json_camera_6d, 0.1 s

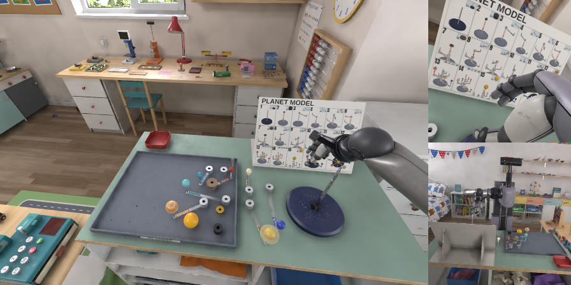R 289 45 570, -33 58 74, 51 -56 66, 40, tips 13 13 104, 20 66 105, 5 66 105, -8 34 55. Base. Head -8 41. Camera 1437, 0 -76 -65
{"arm": {"position": [0.289, 0.045, 0.570], "rotation": [-0.798, -0.592, 0.111, 0.505, -0.557, 0.659], "gripper": 0.040, "thumb": [0.013, 0.013, 0.104], "index": [0.020, 0.066, 0.105], "middle": [0.005, 0.066, 0.105], "ring": [-0.008, 0.034, 0.055]}, "base": [0.000, 0.000, 0.000], "head": [-0.139, 0.714]}

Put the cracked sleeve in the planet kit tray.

{"arm": {"position": [0.327, 0.037, 0.532], "rotation": [-0.917, -0.378, -0.125, 0.162, -0.639, 0.752], "gripper": 0.040, "thumb": [0.013, 0.013, 0.104], "index": [0.020, 0.066, 0.105], "middle": [0.005, 0.066, 0.105], "ring": [-0.008, 0.034, 0.055]}, "base": [0.000, 0.000, 0.000], "head": [-0.139, 0.714]}
